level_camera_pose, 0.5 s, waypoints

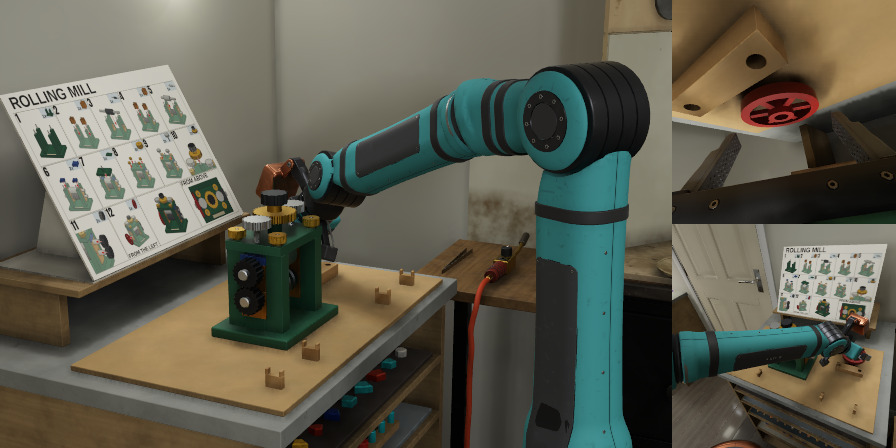R -98 523 1716, -46 71 54, -76 0 -64, 106. Camera 576, 0 27 96, 100 0 0
R475631679454571554424500436106

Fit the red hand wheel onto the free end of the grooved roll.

R476637679
